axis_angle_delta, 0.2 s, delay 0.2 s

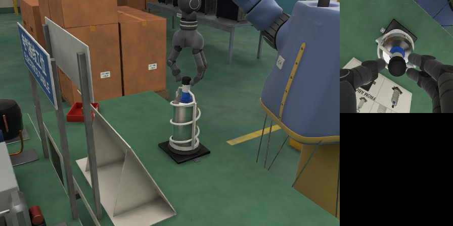R 545 -1 310, 1 1 -100, -81 58 0, 39, tips 0 -31 177, 15 30 178, -15 30 178. Camera 807 1102 720, -16 -88 -44, -98 17 1

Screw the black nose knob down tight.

position: 0.0 0.2 0.0; rotation: 0.00 -0.01 1.00 44.4; gripper: 3.9; thumb: 0.0 0.0 0.0; index: 0.0 0.0 0.0; middle: 0.0 0.0 0.0
